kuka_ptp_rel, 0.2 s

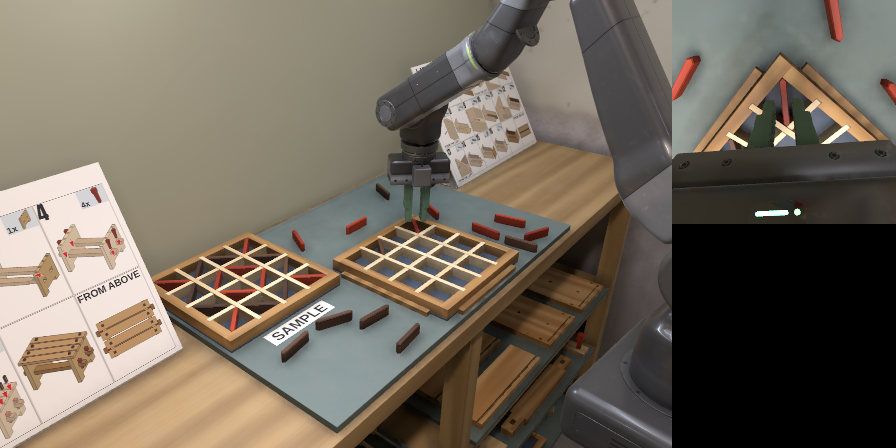R joints -2 44 82 0 54 41, 590 -45 58, 0 0 -100, -62 -78 0, 18. Torso joints 487. Base. Camera -85 767 575, 66 -59 -46, -67 -74 -1

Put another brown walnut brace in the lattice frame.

PTP_REL {A1 1.61, A2 1.80, A3 -6.63, A4 -0.02, A5 4.79, A6 -4.10}
